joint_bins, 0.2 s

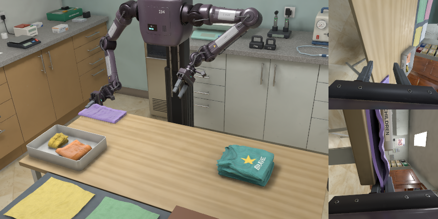R joints -1 43 -63 72 61 9 149, 473 -319 8, 100 3 -5, 5 0 100, 6. L joints -17 95 -47 143 28 -36 -28, 360 228 159, 72 -19 -67, 64 -18 74, 50. Torso joints 822. Base. Camera 1886 1013 985, -76 -44 -47, -47 88 -5

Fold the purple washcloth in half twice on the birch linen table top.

128 127 128 126 128 129 129 12 128 128 128 128 128 128 128 115 128 128 128 128
